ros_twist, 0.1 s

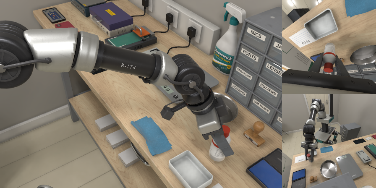R 767 325 85, 49 10 -87, -19 98 0, 45. Camera 641 -188 691, -16 73 -67, 98 21 0

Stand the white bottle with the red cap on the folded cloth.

twist: {linear: {x: -0.044, y: 0.012, z: 0.033}, angular: {x: 0.00, y: 0.00, z: 0.00}}
gripper: {position: 0.042}
